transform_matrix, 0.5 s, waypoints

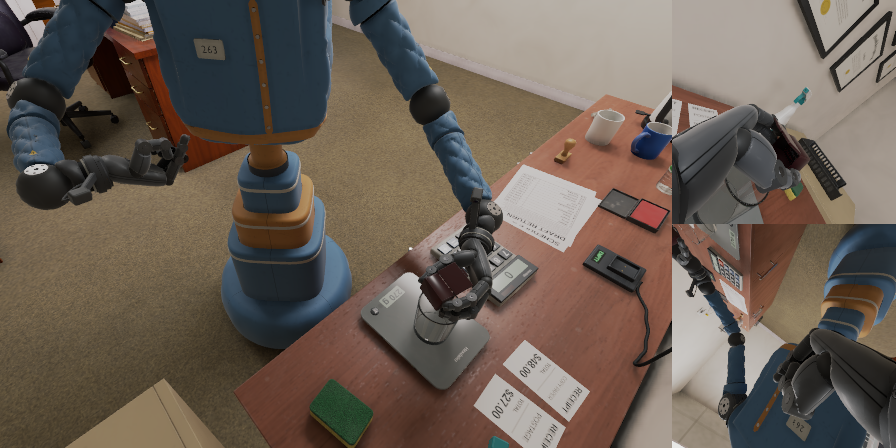R 373 -50 323, -59 63 50, -34 38 -86, 0, tips 23 44 81, 23 47 124, 6 44 75, -13 40 67. L 575 420 164, 48 -87 -12, -88 -48 -1, 45, tips 17 -16 124, 26 -78 125, 6 -76 124, -15 -71 121. Camera 926 261 678, -70 -3 -71, -5 100 0
right matrix: 0.734 -0.335 -0.590 0.373 0.679 0.376 0.630 -0.050 0.011 -0.864 0.504 0.323; gripper: 0.000; thumb: 0.023 0.044 0.081; index: 0.023 0.047 0.124; middle: 0.006 0.044 0.075; ring: -0.013 0.040 0.067
left matrix: 0.051 -0.877 0.478 0.575 -0.110 -0.481 -0.870 0.420 0.993 -0.008 -0.121 0.164; gripper: 0.045; thumb: 0.017 -0.016 0.124; index: 0.026 -0.078 0.125; middle: 0.006 -0.076 0.124; ring: -0.015 -0.071 0.121

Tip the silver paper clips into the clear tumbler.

right matrix: 0.734 -0.336 -0.590 0.373 0.679 0.377 0.630 -0.050 0.011 -0.863 0.505 0.323; index: 0.023 0.046 0.123; ring: -0.013 0.040 0.066
left matrix: -0.109 -0.847 0.520 0.572 0.158 -0.532 -0.832 0.426 0.982 -0.008 0.191 0.181; gripper: 0.030; thumb: 0.021 -0.043 0.118; index: 0.025 -0.059 0.121; middle: 0.006 -0.066 0.122
